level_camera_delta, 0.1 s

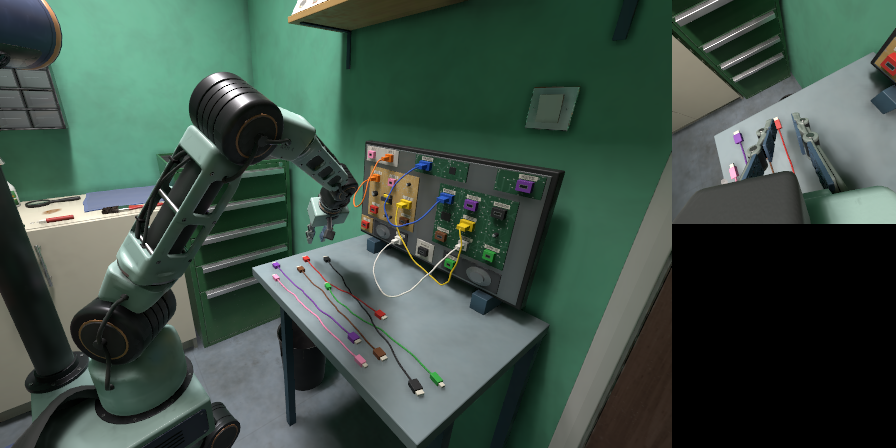R -52 390 873, -23 77 60, 93 0 37, 30. Base. Camera 488, 1 37 93, 100 -2 0

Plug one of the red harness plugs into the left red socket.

R479510507500488500500
